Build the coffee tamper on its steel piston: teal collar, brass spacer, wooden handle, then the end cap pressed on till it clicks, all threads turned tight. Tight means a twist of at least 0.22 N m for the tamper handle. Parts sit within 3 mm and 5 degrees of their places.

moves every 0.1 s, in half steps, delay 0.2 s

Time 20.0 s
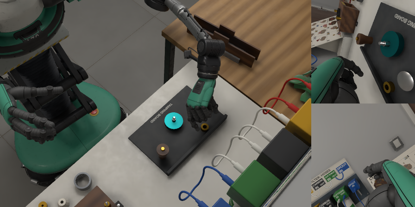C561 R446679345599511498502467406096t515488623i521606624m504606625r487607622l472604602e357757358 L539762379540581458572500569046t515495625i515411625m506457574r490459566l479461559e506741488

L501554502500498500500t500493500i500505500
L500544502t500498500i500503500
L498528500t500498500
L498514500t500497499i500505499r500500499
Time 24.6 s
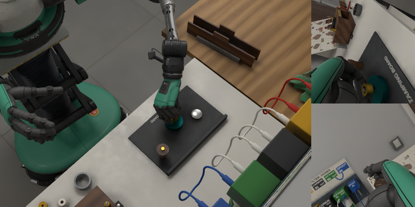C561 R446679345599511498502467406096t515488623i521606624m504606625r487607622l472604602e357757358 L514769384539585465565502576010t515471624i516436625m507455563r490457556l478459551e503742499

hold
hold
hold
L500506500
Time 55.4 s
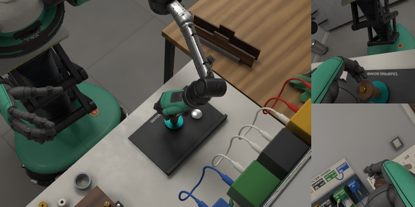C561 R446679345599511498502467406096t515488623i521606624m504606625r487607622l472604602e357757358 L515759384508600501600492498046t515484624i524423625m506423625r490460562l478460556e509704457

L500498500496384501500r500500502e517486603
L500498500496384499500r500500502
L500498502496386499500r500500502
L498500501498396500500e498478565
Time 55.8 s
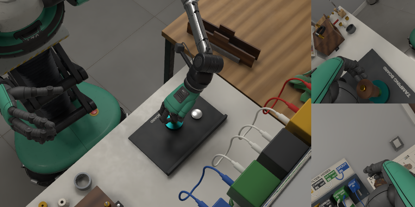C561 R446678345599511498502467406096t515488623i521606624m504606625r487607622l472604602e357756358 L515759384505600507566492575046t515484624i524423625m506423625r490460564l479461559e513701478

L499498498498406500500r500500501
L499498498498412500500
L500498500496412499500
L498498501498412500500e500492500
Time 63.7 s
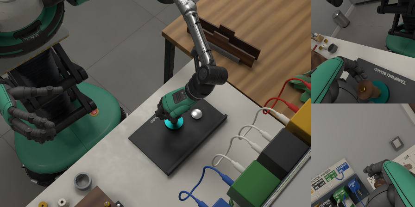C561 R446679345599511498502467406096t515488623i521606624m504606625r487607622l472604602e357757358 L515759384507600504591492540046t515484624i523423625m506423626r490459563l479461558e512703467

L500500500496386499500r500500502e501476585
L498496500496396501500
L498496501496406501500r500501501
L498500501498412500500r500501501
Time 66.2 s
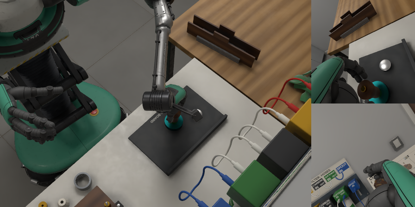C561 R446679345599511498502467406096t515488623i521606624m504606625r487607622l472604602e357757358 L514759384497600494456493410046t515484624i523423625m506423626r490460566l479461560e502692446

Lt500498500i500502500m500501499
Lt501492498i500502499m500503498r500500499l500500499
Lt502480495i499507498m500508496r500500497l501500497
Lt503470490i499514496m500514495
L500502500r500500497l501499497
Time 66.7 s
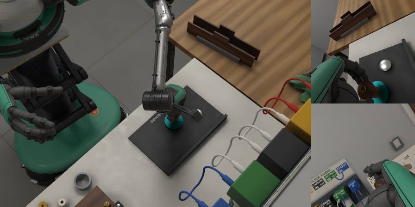C561 R446679345599511498502467406096t515488623i521606624m504606625r487607622l472604602e357757358 L514759384497600494456493410033t515477624i524429625m506429625r490460565l478461559e502692446

L500506502t502472490i498515496m500515495r500500497l501499497
L500510502500512500500r500500497
L502512500500532500500r500500497l500500498
L502512500502556500500r500499497l500500498e508484525
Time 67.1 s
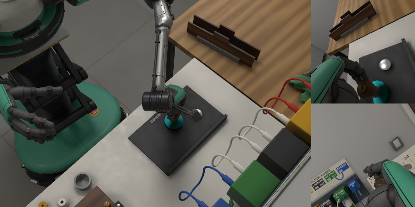C561 R446679345599511498502467406096t515488623i521606624m504606625r487607622l472604602e357756358 L514759384497600494455493411030t516475624i524430625m506430624r490460561l479460555e502692447

L502512500502580500500
L502512500501600502500r500499498l500499498
L502512500501610502500e525488572
L502512500500614500500e523494578
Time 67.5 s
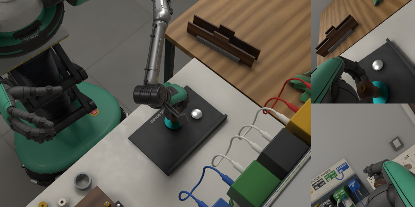C561 R446679345599511498502467406096t515488623i521606624m504606625r487607622l472604602e357757357 L514760384495600496420494441030t515475624i524430624m506430624r490459558l479460553e505689455

L502512500500616500500i498514497r499499499l500499499e522498590
L500512500501618502500e520510592
L500514500501618502500e516520591
L500514500500612500500m499514496r500498499e512526583
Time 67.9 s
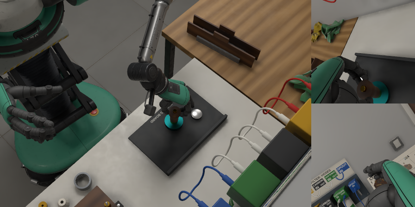C561 R446679345599511498502467406096t515488623i521606624m504606625r487607622l472604602e357757358 L514760384494600501402493521030t515475624i524430625m506430624r490459557l478459551e510688473

L500514502500606500500e507530562
L500514502501602502500e505528547
L500514502501596502500e500524531
L500514502500590502500
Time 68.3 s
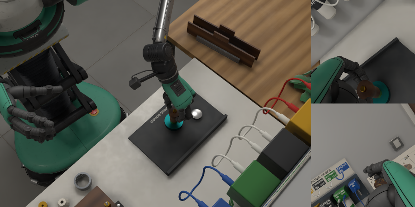C561 R446679345599511498502467406096t515488623i521606624m504606625r487607622l472604602e357757358 L514759384497600506448493585030t515476624i523431625m505431624r490457556l478458551e511693486

L500514502500590502500
L500514502502592500500
L500516502502596500500
L500516502501602502500
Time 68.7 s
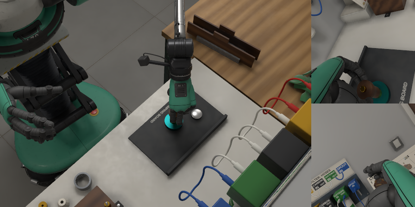C561 R446679345599511498502467406096t515488623i521606624m504606625r487607622l472604602e357757358 L514759384502600507513493599030t515476624i523431625m505431624r490457556l478458551e512698486

L500514502501608502500
L500514502502614500500e496522410
L500514502504616501500e486514400
L500514502504616501500e478510393
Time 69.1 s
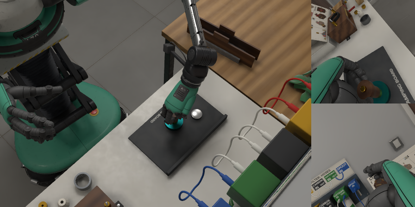C561 R446679345599511498502467406096t515488623i521606624m504606625r487607622l472604602e357757358 L515759384506600504577493563030t515476624i523431625m505431624r490457556l478458551e513703473

L500514502502618500500e469508395
L500514502502618499500e463504402
L500512502502614499500e464502416
L500512502504608499500e467500436
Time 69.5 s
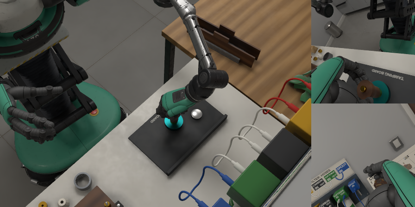C561 R446678345599511498502467406096t515488623i521606624m504606625r487607622l472604602e357756358 L515760384507600497598493482030t515476624i523431625m505431624r490457556l478458551e507704452

L502512500504598499500e474498456
L502512500502578499500e484496475
L502512500502554499500
L502512500502530499500
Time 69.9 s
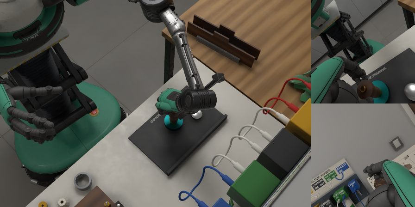C561 R446679345599511498502467406096t515488623i521606624m504606625r487607622l472604602e357757358 L514760384504600494560493420030t516476624i523431625m505431624r490457556l478458551e501703442

hold
Lt499470490m501512496
hold
hold
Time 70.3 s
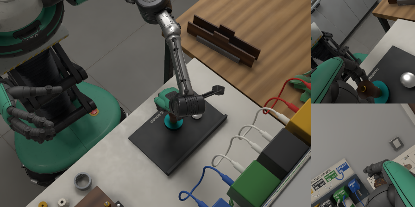C561 R446679345599511498502467406096t515488623i521606624m504606625r487607622l472604602e357757358 L514760384503600494544493411030t517476624i523430625m505432624r490457556l478458551e501702441

Ri499500500m500491500r500498500
Ri497500500m500470494r500475500l501490505
Ri495500500m501448474r501445484l504460505
Ri495500500m502451454r502442458l507438483
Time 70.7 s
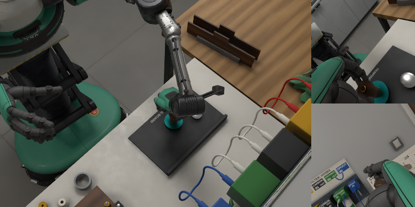C561 R446679345599511498502467406096t515488623i520606624m504600625r487604622l472604602e357757358 L514760384503600494544493411030t517476624i523430625m506432624r490457556l478458551e501702441

Rm502472459r502465448l506450456 Lt498471490
Rm501492477r501490464l503478457
Rl500499475
Rm500500498l500501494
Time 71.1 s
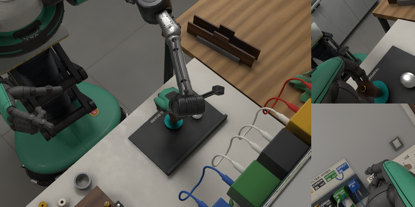C561 R446679345599511498502467406072t515488623i515605624m506544578r489540574l479537575e357757358 L514760384503600494544493411030t516476624i523430625m506432624r490457556l478458551e501702441

Rl501500498
Rl501500498
Ri500498501l500501498 Lt498472491i499513497m500512496
Rt500506502i500490502 L502510500t499486497i500506499m500506499
Rt500511501 L502506500t501500500i499500500m500501500
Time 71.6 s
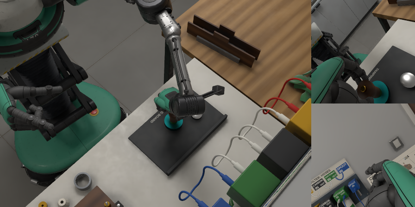C561 R446679345599511498502467406072t515488623i515605624m506544575r490540567l479539560e357756358 L514760384503600494544493411030t516476624i523430625m506431624r490457556l478458551e501702441

Rt500510501 L502504500t500501500i500499500m500499500
Rt500504501i500495501m500500499r500500499 L502502500t500501500i500498500m500498500
Rt500515502i501480501m500500497r500500497l501500498 L502500500500488500500t500501500i500498500m500498500
Rt500504500i500497500m500500499r500500499l501500500 L500498502500468500500t500503500i500497500m500497500
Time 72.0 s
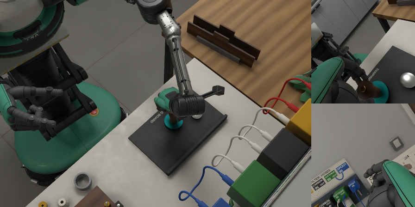C561 R446679345599511498502467406056t515498625i515594626m506544574r490540566l478539560e357757358 L514760384503600494544493410035t516478624i523428625m506429625r490457556l478458551e501702441

R507512506501498504500t500514500i500491500m500500498r500500498l500500499 L500498502498442500500t499506500i500495500m500494500r500501502l500501501
R520530511501496511500t500491498i500511498m500500502r500500501l500500501 L500500500498418500500t499505500r500502506l501502505e516502525
R534552519503492519500t500492499i500509499 L500500500498400500500r500502504l500501504
R547572526506488526500 L500500500498390500500r500503504l500501503
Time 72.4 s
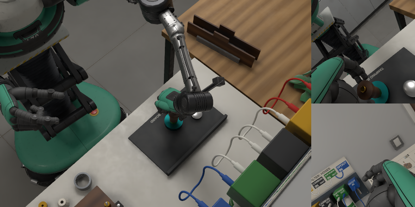C561 R448682346599515500505467406041t515508626i515585626m506544573r490540565l478539559e357757358 L514760384506600496576493435045t516483624i523424625m506423625r490458558l478460553e503703444

R557586535506486533500 L502500500498386501500r500502504l500500502e537500582
R563594537505486536500 L502500500498384501500
R565596537505484536500 L500498500498384501500l501500502
R565600537507484537500e525496498 L500498500498384501500r500499502l500500502e521492604
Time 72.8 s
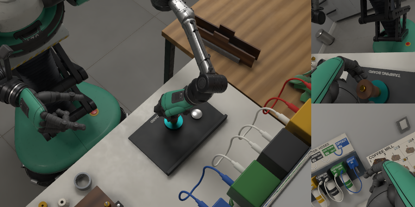C561 R460700353593536510520475405055t515499625i515594626m506544575r490540566l478539559e359758359 L515760384508600502599492513047t516484624i523423625m506422625r490461564l478460556e510703461

R565598537507486537500 L500498500498384500500l500500502
R563596535506486534500 L498498500498386500500
R560588534504486532500 L498498500496394499500r500500501e498478572
R556582531505488528500 L498498500496402499500
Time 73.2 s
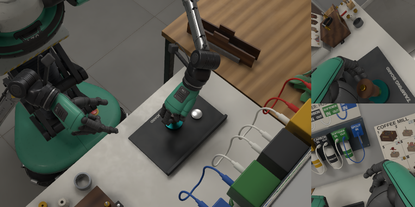C561 R474723361578558522536487408055t515499625i515594626m506544575r490540566l478539559e366757359 L515760384504600508555491583047t516484624i523423625m506422625r490460566l478460559e513701480

R552576530504490524500 L498498500498408500500l501501501
R556580531503492519500 L500500500498412500500e496474517
R563584535502494515500e522504512 L500500500498412500500e497486503
R565584535502496509500e534504521 L498498500498422500500
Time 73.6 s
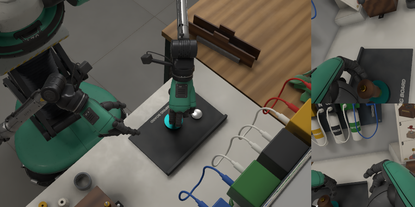C561 R486741368564571530545498411055t515499625i515594626m506544575r490540566l478539559e375758363 L515760384499600508488492599047t516484624i523423625m506422625r490460566l479461560e512696488

R563578535e531500516 L500498500499438498500
R552566530e526500513 L500500500500464498500
R539544518 L500498500500486500500
R520524511
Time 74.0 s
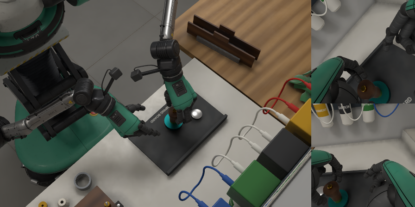C561 R499758375560573532547500412055t515499625i515594626m506544575r490540566l478539559e381757366 L515760384496600505446493584047t516484624i523423625m506422625r490460566l479461560e512694486

R507508506
L498500500
hold
hold
